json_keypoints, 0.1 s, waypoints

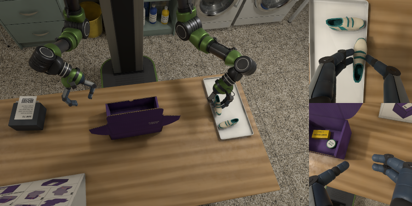R 532 -227 134, 57 17 -81, 31 -95 2, 48, tips 0 -33 129, 12 32 130, -12 32 131. L 598 391 56, 34 -1 -94, -4 -100 0, 24, tips 0 18 144, 12 -22 146, -12 -23 146. Base. Camera 973 -38 1010, -41 12 -91, 16 98 6
{"right": {"points": [464.3, -247.1, 230.9, 521.8, -194.8, 133.4, 542.9, -259.3, 134.8], "thumb": [0.0, -32.9, 129.4], "index": [11.5, 31.9, 130.4], "middle": [-11.5, 32.2, 130.6]}, "left": {"points": [556.8, 392.0, 168.6, 596.8, 368.6, 55.8, 598.6, 412.4, 55.9], "thumb": [0.0, 18.3, 144.0], "index": [11.5, -22.3, 146.3], "middle": [-11.5, -22.9, 146.3]}, "base": [0.0, 0.0, 0.000]}

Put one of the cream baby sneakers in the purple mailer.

{"right": {"points": [464.2, -246.9, 231.2, 521.7, -194.8, 133.6, 542.4, -259.7, 134.9], "thumb": [0.0, -32.5, 129.5], "index": [11.5, 31.1, 130.6], "middle": [-11.5, 32.3, 130.3]}, "left": {"points": [556.2, 370.3, 226.0, 596.5, 354.7, 113.1, 597.6, 383.5, 113.2], "thumb": [0.0, 9.8, 141.5], "index": [11.5, -12.5, 143.8], "middle": [-11.5, -14.0, 144.0]}, "base": [0.0, 0.1, 0.001]}
